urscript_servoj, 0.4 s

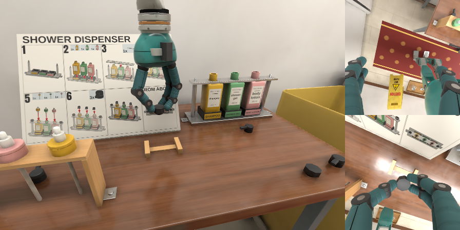R joints 88 53 -77 91 -89 82 -44, 503 -163 120, 1 0 -100, 18 -98 0, 18, tips 0 -18 145, 12 16 146, -12 18 146. L joints 65 93 -21 111 -69 115 -47, 343 380 352, 0 0 -100, 0 -100 0, 126, tips 0 75 145, 12 -74 147, -12 -74 147. Torso joints 480. Base. Head -27 27. Camera 190 -41 264, 79 -40 -45, -45 -89 0
servoj([1.5316, 0.9174, -1.3432, 1.5857, -1.5607, 1.4369, -0.7672]) # right
rq_move(218) # right
set_thumb([0.000, -0.018, 0.145]) # right
set_index([0.012, 0.016, 0.146]) # right
set_middle([-0.012, 0.018, 0.146]) # right
servoj([1.1291, 1.6242, -0.3698, 1.9385, -1.1978, 2.0144, -0.8222]) # left
rq_move(0) # left
set_thumb([0.000, 0.075, 0.145]) # left
set_index([0.012, -0.074, 0.147]) # left
set_middle([-0.012, -0.074, 0.147]) # left
set_torso([0.480])
set_base([0.000, 0.000, 0.0000])
set_head([-0.4714, 0.4718])

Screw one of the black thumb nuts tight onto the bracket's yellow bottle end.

servoj([1.5633, 1.0296, -1.2884, 1.4385, -1.4961, 1.5239, -1.6537]) # right
rq_move(248) # right
set_thumb([0.000, -0.003, 0.139]) # right
set_index([0.012, 0.004, 0.142]) # right
set_middle([-0.012, 0.007, 0.142]) # right
servoj([1.1303, 1.6236, -0.3701, 1.9390, -1.1979, 2.0154, -0.8211]) # left
